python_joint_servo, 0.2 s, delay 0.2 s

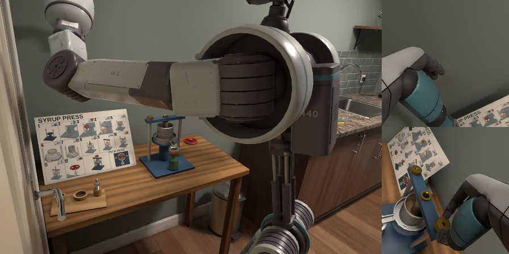R joints 50 75 -42 122 66 -58 21, 588 -339 300, 1 -1 -100, 91 40 1, 13, tips 23 35 153, 23 81 155, 9 56 79. L joints 92 12 -34 73 43 -100 15, 861 47 618, 0 0 -100, -94 33 1, 119, tips 21 14 152, 30 -130 154, 6 -130 154. Torso joints 546. Base. Camera -184 685 705, 52 -77 -37, -80 -59 8
right.servo_j([0.871, 1.314, -0.733, 2.131, 1.145, -1.014, 0.358])
right.gripper.move(0.013)
right.move_thumb(0.023, 0.035, 0.153)
right.move_index(0.023, 0.081, 0.155)
right.move_middle(0.009, 0.056, 0.079)
left.servo_j([1.599, 0.216, -0.596, 1.271, 0.747, -1.742, 0.259])
left.gripper.move(0.119)
left.move_thumb(0.021, 0.014, 0.152)
left.move_index(0.030, -0.130, 0.154)
left.move_middle(0.006, -0.130, 0.154)
torso.move(0.546)
base.move(0.000, 0.000, 0.000)

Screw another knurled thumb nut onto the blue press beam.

right.servo_j([0.855, 1.319, -0.737, 2.127, 1.143, -0.990, 0.357])
right.gripper.move(0.000)
right.move_thumb(0.024, 0.047, 0.150)
right.move_index(0.025, 0.070, 0.152)
left.move_thumb(0.021, 0.013, 0.152)
